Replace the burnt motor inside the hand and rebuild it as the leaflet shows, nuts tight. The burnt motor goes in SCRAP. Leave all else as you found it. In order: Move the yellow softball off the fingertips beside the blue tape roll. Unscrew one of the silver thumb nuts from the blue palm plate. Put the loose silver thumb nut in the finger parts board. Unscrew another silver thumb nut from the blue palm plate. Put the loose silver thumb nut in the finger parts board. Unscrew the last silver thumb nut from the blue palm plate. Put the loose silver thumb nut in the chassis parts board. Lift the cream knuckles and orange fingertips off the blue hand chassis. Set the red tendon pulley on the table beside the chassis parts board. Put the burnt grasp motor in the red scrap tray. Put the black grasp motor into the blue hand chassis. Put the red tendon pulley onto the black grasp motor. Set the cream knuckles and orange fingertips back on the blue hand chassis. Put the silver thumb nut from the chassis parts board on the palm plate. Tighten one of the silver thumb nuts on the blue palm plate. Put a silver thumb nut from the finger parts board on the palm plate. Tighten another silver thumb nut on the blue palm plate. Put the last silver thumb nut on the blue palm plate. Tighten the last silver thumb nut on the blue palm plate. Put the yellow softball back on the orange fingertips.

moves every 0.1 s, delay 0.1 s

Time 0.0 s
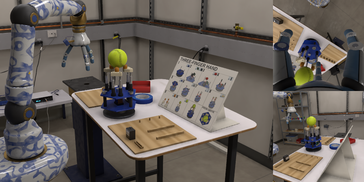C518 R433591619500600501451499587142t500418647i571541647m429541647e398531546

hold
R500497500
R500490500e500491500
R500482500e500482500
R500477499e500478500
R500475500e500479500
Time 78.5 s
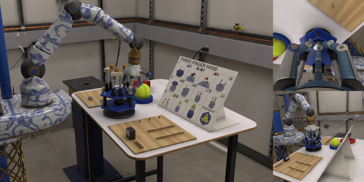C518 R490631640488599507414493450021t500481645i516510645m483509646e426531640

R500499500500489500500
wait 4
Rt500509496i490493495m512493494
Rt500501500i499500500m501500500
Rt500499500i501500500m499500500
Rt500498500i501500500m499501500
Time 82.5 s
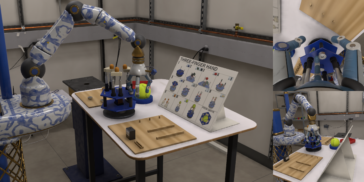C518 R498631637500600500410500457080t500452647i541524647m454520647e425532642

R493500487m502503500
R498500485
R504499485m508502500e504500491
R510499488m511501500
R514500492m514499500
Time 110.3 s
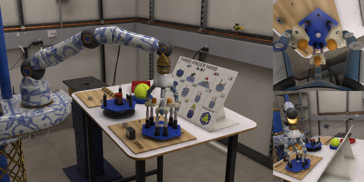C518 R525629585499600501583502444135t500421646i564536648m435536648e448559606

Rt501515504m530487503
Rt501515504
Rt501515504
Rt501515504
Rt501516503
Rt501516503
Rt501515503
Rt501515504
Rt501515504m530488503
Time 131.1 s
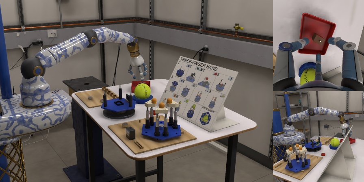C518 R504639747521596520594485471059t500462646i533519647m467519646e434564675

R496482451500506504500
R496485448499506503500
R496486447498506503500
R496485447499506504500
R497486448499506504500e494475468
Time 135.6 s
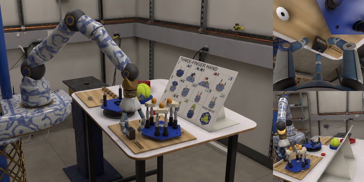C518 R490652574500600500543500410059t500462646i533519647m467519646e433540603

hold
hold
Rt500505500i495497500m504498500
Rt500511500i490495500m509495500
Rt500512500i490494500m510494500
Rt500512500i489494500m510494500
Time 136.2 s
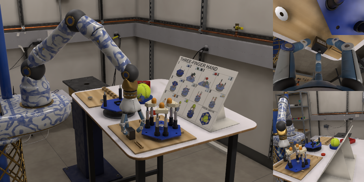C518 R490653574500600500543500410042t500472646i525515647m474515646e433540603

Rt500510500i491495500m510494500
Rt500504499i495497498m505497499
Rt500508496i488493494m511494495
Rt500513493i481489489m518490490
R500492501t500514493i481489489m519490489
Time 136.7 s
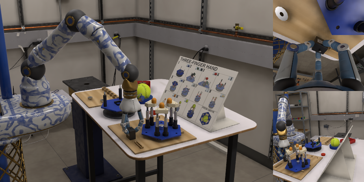C518 R490653574500600500543500410027t500480645i519510646m480511646e433540603

R498479503i481491490
R492473512m519491490
R483475527
R477479538t500512495
R475481543
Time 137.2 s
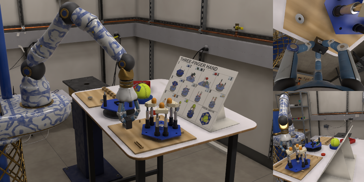C518 R484641585501600500543500410025t500480645i519509645m480510646e423529611

R477482545
R481482546
R487482548
R492482549i481493491
R495482550500500501500
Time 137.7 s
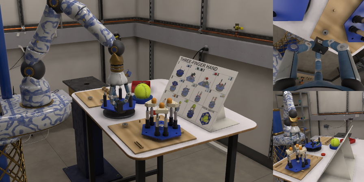C518 R475631611501600500543500410025t500481645i519509645m480510646e410520622

R498482551
R499482552
R499482551
R499482551
R500483550
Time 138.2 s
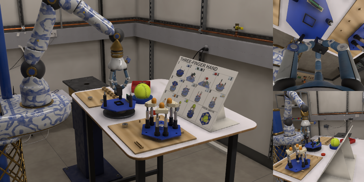C518 R474621640500600500543500410025t500481645i519510645m480510646e404518630

R499493540
R499509524
R500515510i480493490
R500508503
hold
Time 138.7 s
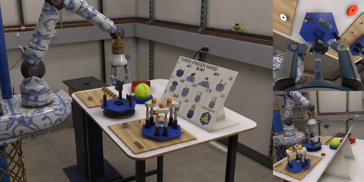C518 R474623652500600500543500410025t500481645i518510645m480510646e406519634

Rt500511495m520492489
hold
R500508501499500500500e505502498
R500523502497499500500
R500531502
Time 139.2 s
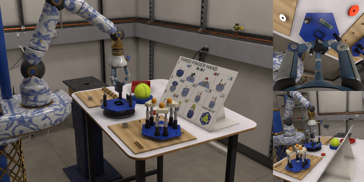C518 R474627652500600498543498410025t500481645i518510645m480511645e409521634

R500529502499500500500
R499522500
R499516499
R500512499
R500509500i480494490
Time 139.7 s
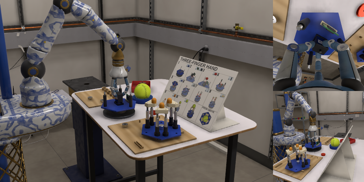C518 R474639653499600497543498410025t500481645i518510645m480511645e415524636

R500506500
hold
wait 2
R500500500t500505498i490497496m511496496
Rt500501500i499500500m501500500
Rt500499500i501500500m499500500
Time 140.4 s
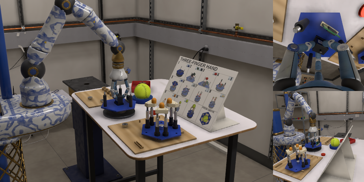C518 R474641653499600497543498410026t500481645i519511646m480511646e416525636

Rt500498500i501501500m499500500
Rt500498499i501501499m499501499
Rt500497500i502501500m498501500
Rt500490501i508505500m492505500
Rt500486502i511506501m490507501
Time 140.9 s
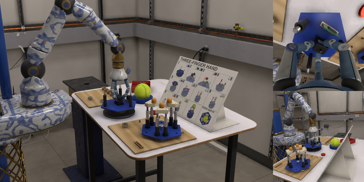C518 R474641653500600497543498410033t500478645i521512646m477512646e416525636

Rt500488501
Rm496503500
Rt500497500m499501500
hold
hold
hold
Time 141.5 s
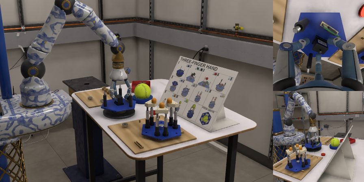C518 R474641653500600497543498410057t500464646i531518647m468518646e416525636

R500481500t500501500m501500500
R502463500
R512458499500497500500
R526462498500494500500
R538475497500493501500
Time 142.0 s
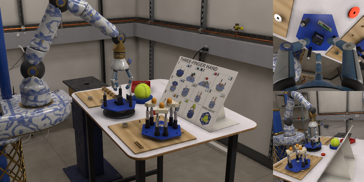C518 R479624652500600497547498412056t500464646i532518647m469518646e411522634

R545488496501492501500
R548499495501492500500
R548507495501492499500
R544517496501491499500
R540526497501491499500
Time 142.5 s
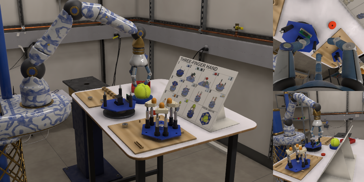C518 R504625650499600499561500421056t500464646i532518647m469519646e430534635

R534535497501492499500
R529542498501492499500
R522543498501493499500
R515538499500495499500
R508523499
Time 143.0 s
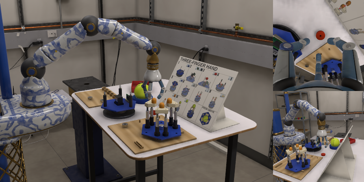C518 R519645648499600500571501429056t500464646i532518647m469519646e445552635

hold
hold
hold
R500513501
R500525501
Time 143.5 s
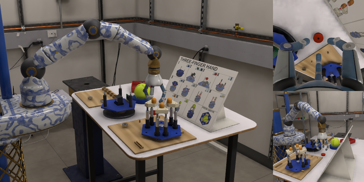C518 R519650648500600500571500430056t500464646i532518647m469519646e447554635

R500525500
R499520500
R499516500
R500512500
R500506500
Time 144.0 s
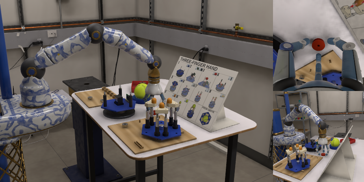C518 R519660648500600499571500430056t500464646i532518647m469519646e449559636

hold
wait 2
Rt500505500i495497500m504497500
Rt500511500i490494500m509494500
Rt500511500i489494500m510494500
Rt500510500i491495500m510494500
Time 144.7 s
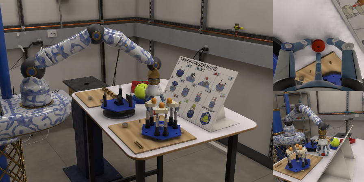C518 R519661648500600500571500430042t500472646i526515647m474515647e449559636

Rt500503499i495497498m504497498
Rt500507497i490494495m510495495
Rt500511495i484491492m516491492
Rt500512495
R500492500
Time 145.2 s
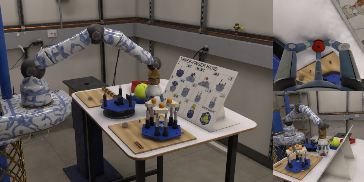C518 R519661648500600500571500430034t500475646i522512646m478513646e449559636

R499480501m514492494e495489494
R494470504501499500500e490481495
R488464508501498500500
R482461513500497500500
R478461515499496500500
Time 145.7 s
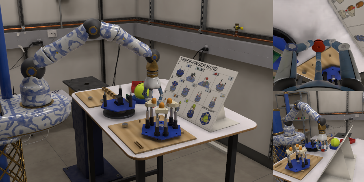C518 R515647651500600500573500431033t500476646i522512646m478513646e442547635

R475462513500496501500
R472465511500496501500
R469471506500496501500
R465476501500496501500
R461481496500496501500
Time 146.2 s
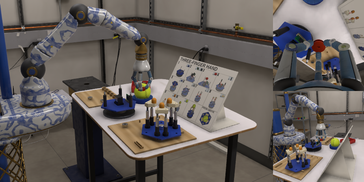C518 R500628657501600500578499437033t500476646i522512646m478513646e427531635

R457485491500497501500
R455488488500497501500
R454490487500496501500
R465493490
R483496495
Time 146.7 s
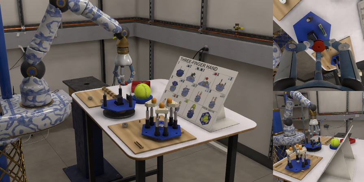C518 R476621652502600500582499443033t500476646i522512646m478513646e406519631

R497499498499499502500
hold
hold
R499514500
R500528500501500501500m513491494
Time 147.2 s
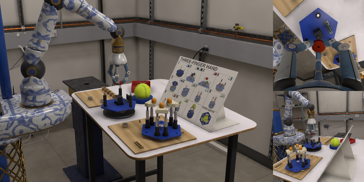C518 R474622651500600500582500443033t500476646i522512646m478513646e407519631

R501529500
R500523499
R499516500500500500500
R499510500
R500508500
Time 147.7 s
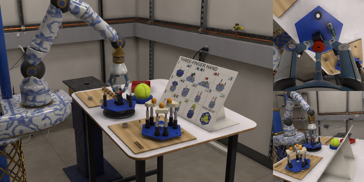C518 R474635651498600500582501443033t500476646i522512646m478512646e414523632

R500507500
R500504500
hold
hold
Rt500506498i493496497m507496497
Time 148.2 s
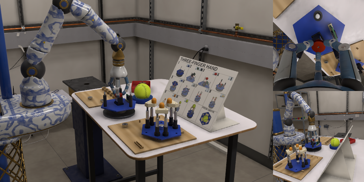C518 R474637651499600500582501443036t500474646i523513646m476513646e415523632

Rt500499500i499500500m501500500
Ri501500500m499500500
Rt500499500i501501500m499500500
Rt500498500i502501500m498501500
Rt500497500i502501500m498501500
Rt500491500i508505500m493505500
Rt500491500
Ri506504500
hold
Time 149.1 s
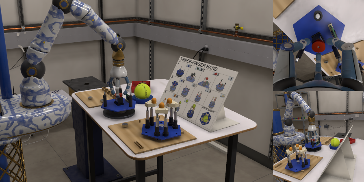C518 R474637651499600500582501443055t500464646i531518647m469518646e415523632

Rm499501500
hold
R500493500
R500482500
R500474500
R500472500
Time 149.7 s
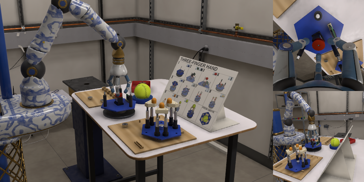C518 R474632651499600500582501443057t500463646i532518647m469518646e411521631

R500478500
R500490500
hold
hold
hold
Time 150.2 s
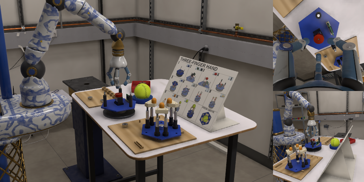C518 R474625651499600500582501443057t500463646i532518647m468518646e408520631

R514497482t500494500i505503500m494503500
R528495464t500488500i510506500m490506500
R534494457t500484500i514508500m486508500e519508485
R533494458t500483500i516509500m484509500
R532494459t500482500i516509500m484509500
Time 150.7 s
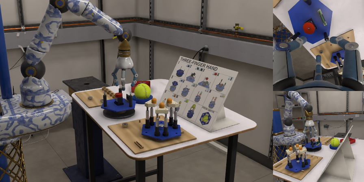C518 R486622636498600501582502443082t500450647i542524647m458525646e416523625

R533494459t500482500i517509500m484509500
R533494458t500482500i516509500m484509500
R532494459t500483500i516509500m484509500
R532494459t500484497i516509496m484509496
R533494459499500498500t500486496i512507496m488507496
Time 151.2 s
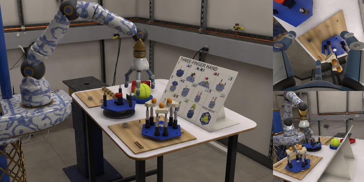C518 R504619613498600501583502444141t500421647i568539647m432539647e429533617

R533494459i507504496
R532494459t500496498
R533494459t500500499i501501499
R531495461
R519498476
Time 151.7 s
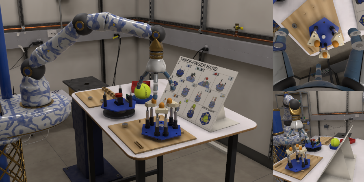C518 R522615589499600500583501444142t500411643i577544643m423544643e445552607

hold
hold
hold
R501513500
R501525501
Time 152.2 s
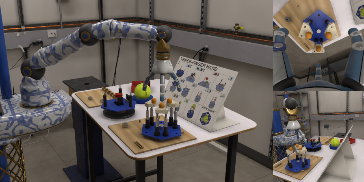C518 R525616585500600500583500444142t500411642i577544643m423545643e446555606

R500527501
R500522500
R500517500
R500512500
R500506500
